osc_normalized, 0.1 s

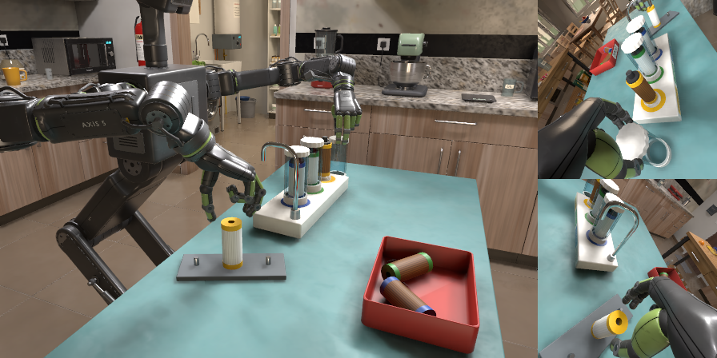R 457 -380 122, -1 0 -100, 66 75 -1, 54, tips 15 12 124, 24 82 126, 7 81 125, -10 40 66, -21 39 59. L 514 188 129, -1 -1 -100, -43 90 0, 50, tips 14 -15 124, 24 -80 126, 7 -80 125, -10 -43 56, -22 -42 51. Base. Camera 781 -960 432, -37 86 -35, 92 40 1

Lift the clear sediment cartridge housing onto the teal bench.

[0.000, 0.001, -0.009, 0.000, 0.000, 0.000, -0.08, 0.000, 0.020, 0.000, 0.000, -0.016, 0.005, 0.005, -0.016, 0.000, 0.000, 0.000, 0.000, 0.000, 0.000, 0.000, 0.000, 0.000, 0.000, 0.000, 0.000, 0.000, 0.27, 0.002, 0.019, 0.003, 0.001, -0.009, 0.001, 0.000, -0.007, 0.000, 0.000, 0.000, 0.000, 0.000, 0.000, 0.000, 0.000, 0.000, 0.000]
